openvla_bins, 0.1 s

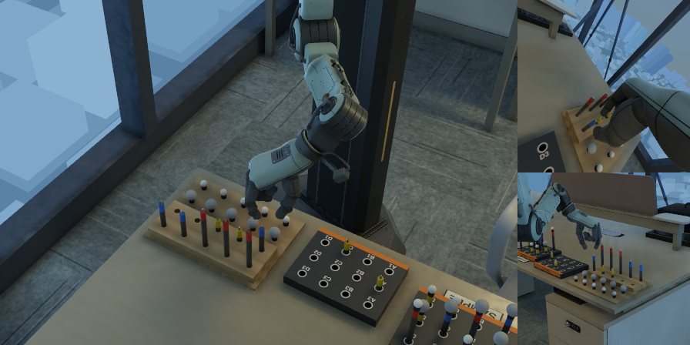R 20 79 1473, -7 73 68, -99 0 -10, 14, tips 20 33 148, 21 79 150, 8 52 89, -13 48 79. Camera 1204, 0 -73 -68

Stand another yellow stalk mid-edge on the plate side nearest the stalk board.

116 126 134 128 129 129 31 128 128 128 128 128 128 128 128 128 128 128 128
